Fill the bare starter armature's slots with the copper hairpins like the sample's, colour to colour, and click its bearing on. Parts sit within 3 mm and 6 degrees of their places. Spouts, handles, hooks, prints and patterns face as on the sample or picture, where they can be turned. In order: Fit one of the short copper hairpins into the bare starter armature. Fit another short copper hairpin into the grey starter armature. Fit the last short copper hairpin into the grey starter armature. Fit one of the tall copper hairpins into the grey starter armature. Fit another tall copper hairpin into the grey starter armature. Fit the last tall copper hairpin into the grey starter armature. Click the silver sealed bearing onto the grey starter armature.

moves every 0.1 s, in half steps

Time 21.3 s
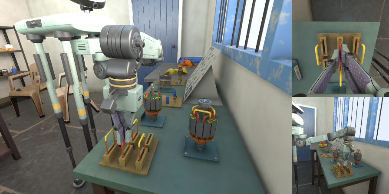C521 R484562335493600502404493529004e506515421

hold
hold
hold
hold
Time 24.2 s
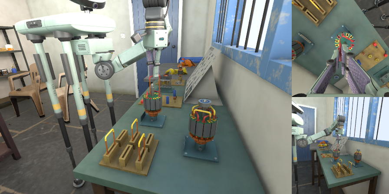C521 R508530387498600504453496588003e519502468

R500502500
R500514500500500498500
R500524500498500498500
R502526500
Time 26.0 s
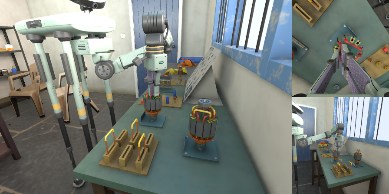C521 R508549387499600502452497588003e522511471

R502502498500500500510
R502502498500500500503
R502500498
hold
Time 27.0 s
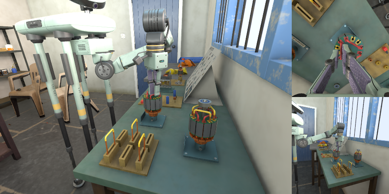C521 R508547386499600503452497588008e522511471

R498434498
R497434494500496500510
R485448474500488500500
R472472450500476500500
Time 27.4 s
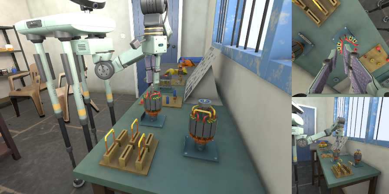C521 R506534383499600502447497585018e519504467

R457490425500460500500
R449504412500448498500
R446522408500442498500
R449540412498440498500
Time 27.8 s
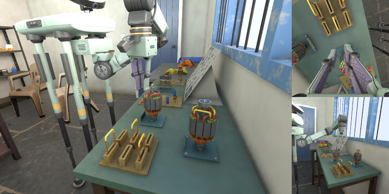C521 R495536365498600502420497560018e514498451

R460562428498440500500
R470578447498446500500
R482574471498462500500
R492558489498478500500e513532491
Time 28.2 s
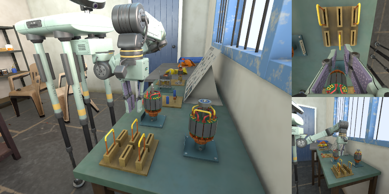C521 R490550355498600501405498530018e512501442

R500532498e514528499
Re508516500
hold
hold
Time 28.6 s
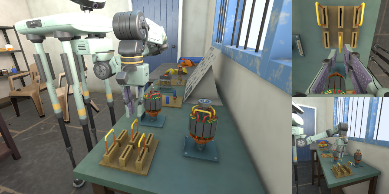C521 R490553355498600501404498528018e514505441

R500512500
R500524500500500498500
R500530502
R500528502
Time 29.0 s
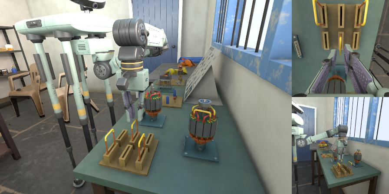C521 R490557355499600500404499528018e514506442

R500516500
hold
R500500500
R500500500500500500482
hold
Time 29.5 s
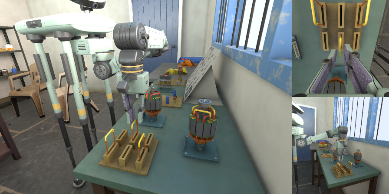C521 R490559355499600500404499528016e515507442

hold
hold
hold
hold
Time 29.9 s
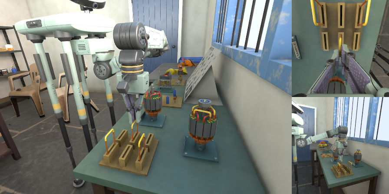C521 R490559355499600500404498528004e515507442

hold
hold
hold
hold
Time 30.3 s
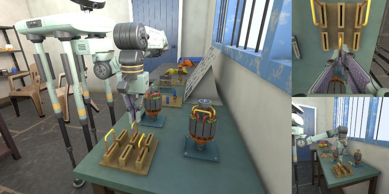C521 R490559355499600500404498528003e515507442

R500478500
R500452500500502500500
R498422500500504500500
R501404504500510500500
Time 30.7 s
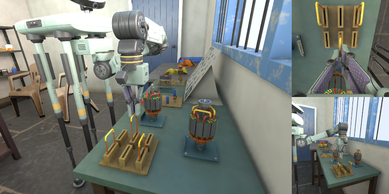C521 R490552355498600500404498529003e513503441

R503392507500520500500
R505394513500528498500
R506398523500534498500
R513398534500536498500
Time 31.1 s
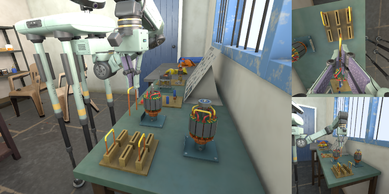C521 R491528358499600500412499547003e509495442

R520410551500536500500
R525428567502536500500
R530452584502534498500
R534476593500534498500
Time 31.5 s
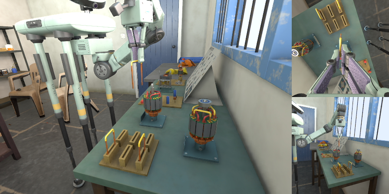C521 R495512372500600499427501568003e510491452

R537498599500536500500
R537514599500536500500e528524594
R533534587502530500500e525530587
R526550572502524500500e522538575
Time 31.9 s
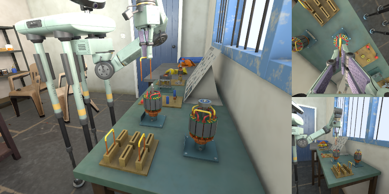C521 R503514391501600498445502584003e516496471

R517556546502516502500e515530558
R508550523502508502500e502508542
R501530506500504500500e496496523
R500512502
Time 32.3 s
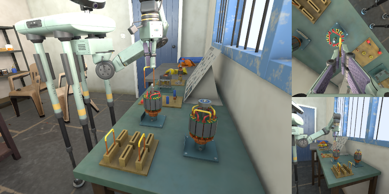C521 R505523398501600499452501588003e517499480

R500502500500500500500
hold
R500502500
R500514500
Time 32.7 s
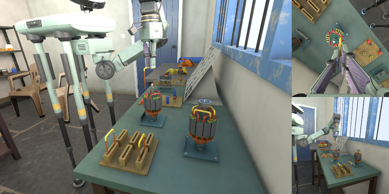C521 R505524398501600499452501588003e517499480

R502526500
R502532500500498500500
R500530502
R500526500
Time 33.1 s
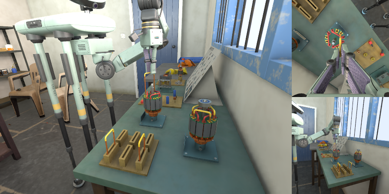C521 R505530398501600499452501588003e518502481

R500522500
R500524500
R500530500
R500538500
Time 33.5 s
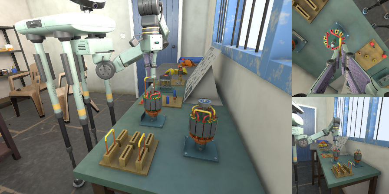C521 R505534398501600499452501587003e519504482

R500544500
R500546500
R500546500
R500544500
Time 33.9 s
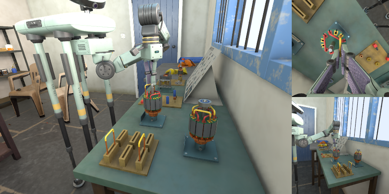C521 R505542398501600499452501588003e521508483

R500538500
R500526500
hold
hold
R500508502
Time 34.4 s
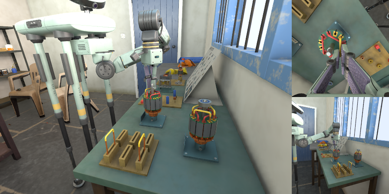C521 R505546398501600499452501588003e521509484

R500502502500500500510
R498502502500500500503
hold
R500498500
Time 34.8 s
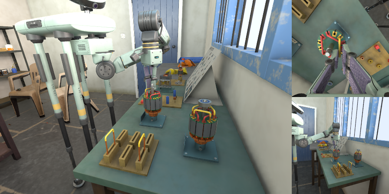C521 R505546398501600499452501588008e521510484

hold
hold
hold
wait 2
R500476500
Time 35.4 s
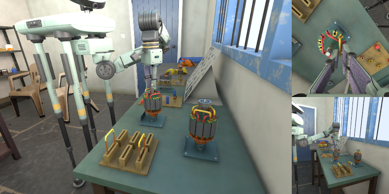C521 R505545398501600499452501588008e521509484

R500450498
R499436492
R498440480500496502510
R494452446502484502500
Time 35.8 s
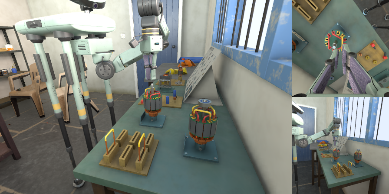C521 R505533395500600499449501586011e519504481

R488468415502474502500
R486486395502466502500
R487496387502458502500
R484504383502456502500
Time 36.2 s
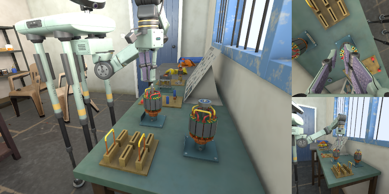C521 R502530373498600502429498570018e515497461

R484510383502456502500
R484516385502456502500
R487522387500454502500
R487534390500456502500
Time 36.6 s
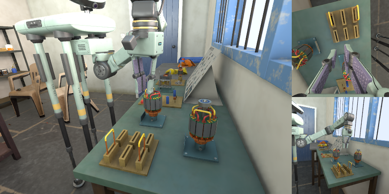C521 R499533349495600503411494544018e507496437

R488548394498456502500
R489566410498458502500
R492580428500462502500
R495578454500474502500
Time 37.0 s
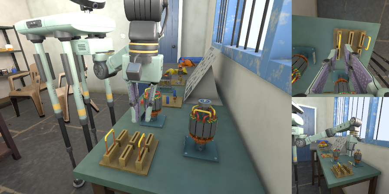C521 R496546332492600502402492518018e501503420

R498562478498488500500
R501536494498496498500
hold
hold
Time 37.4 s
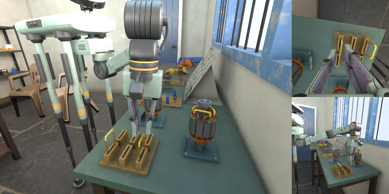C521 R496553331493600501401492515018e501507419

hold
R500512500499500506500
R500526502500502512500
R500532502502502510500
R500528500501500506500
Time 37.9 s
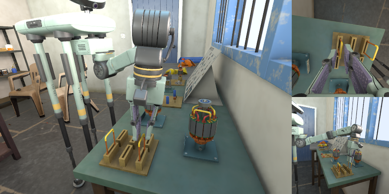C521 R496557331487599502402487516018e503510419

R498516500500500502500
R500506500
hold
R500500500500500500482
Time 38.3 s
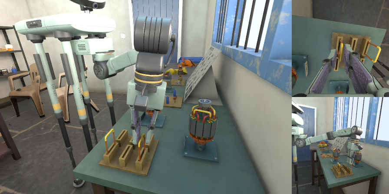C521 R496559331486599502402486516018e503512419

hold
hold
hold
hold
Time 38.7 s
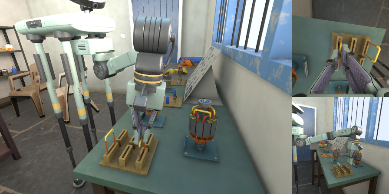C521 R496559331486599502402486517007e503512419

hold
hold
hold
hold
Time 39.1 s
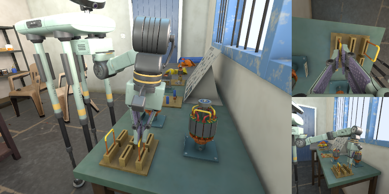C521 R495559331486599502403485519005e503512419

hold
hold
R508478499
R508452499
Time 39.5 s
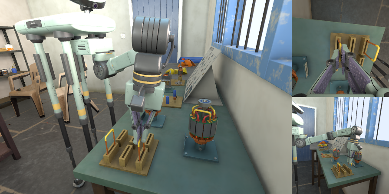C521 R495559331486599503403485520004e503512419

R508418500
R507398505
R505388515500488500500
R505398528500494498500
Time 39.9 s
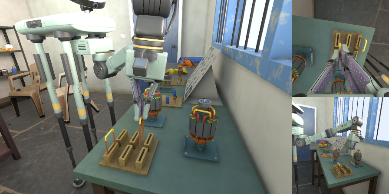C521 R497542332486599502402486516003e499503418

R508408543500496498500
R513414559502496498500
R518428574502494498500
R520442584
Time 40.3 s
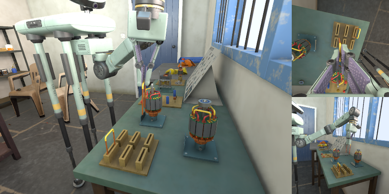C521 R499523342488599501401488512003e500494427

R522458594500496500500
R523470598502494500500
R523482599502494500500e539498590
R526490603502494500500e538506595
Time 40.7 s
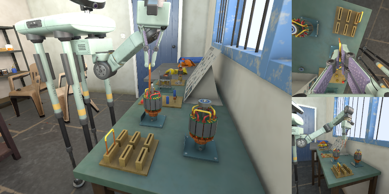C521 R504514364489599500401489507003e507490446

R526498605
R524504605502496500500
R521520592502496500500
R518536576502496500500
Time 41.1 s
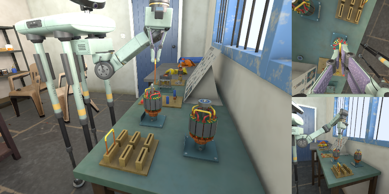C521 R508515382490600500401490504003e513491467

R513546546
R506544523
R501526506
hold
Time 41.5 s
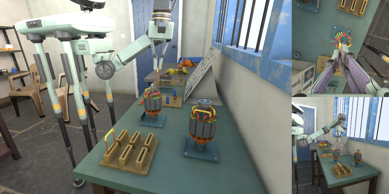C521 R511524391490600500401490503003e515495475

hold
hold
R500514500499498496500
R498528500499498492500
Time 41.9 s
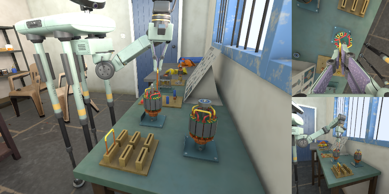C521 R511525391491600500400491503003e515495476

R498534500
R500532500500500498500
R502526500
R500522500
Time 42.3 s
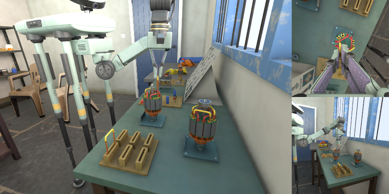C521 R511531391494600500400494502003e516497478

R500522500
R500532502
R500540502
R500544500
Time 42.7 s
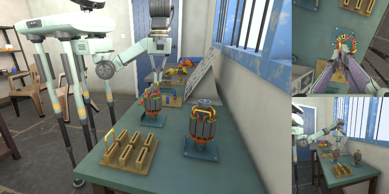C521 R511537391494600499400494502003e517499479

R500546500
R500546500
R500544502
R500540502
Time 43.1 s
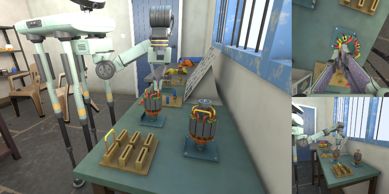C521 R510544391494600499400494502003e519503480

R500528500
hold
hold
R502506500
R504502501502500502510
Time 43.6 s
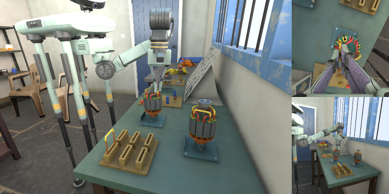C521 R510546391494600499400494502003e519504480

R504500501502500500503
hold
hold
hold
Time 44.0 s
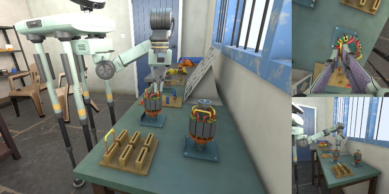C521 R511546391494600500400494502008e519503480

hold
R500476500
R498452498
R495438495
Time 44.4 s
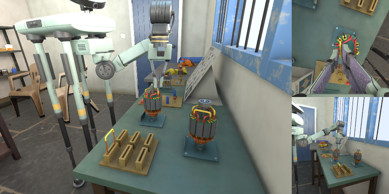C521 R511541391494600500400494502008e518501479

R489438486500502500510
R473450462500504500500
R454468438500508500500
R440486420502510498500
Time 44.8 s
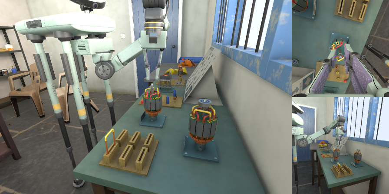C521 R505530384494600500400494505018e516496470

R435496415500512498500
R432502411500512498500e491516398
R432508411500512498500e488526396
R435516413500512498500
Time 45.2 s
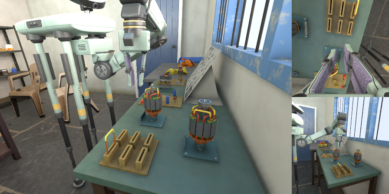C521 R490531364496600501401496515018e513497449

R435522415498512498500
R437534416498514498500
R442548419498512498500
R453564436498512498500
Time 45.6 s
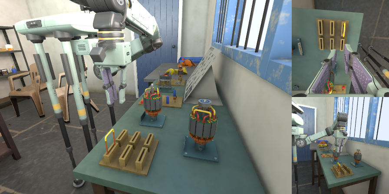C521 R477539346497600501403497524018e506500431

R462576450498510498500
R478574470498508498500
R491556487
R500530498
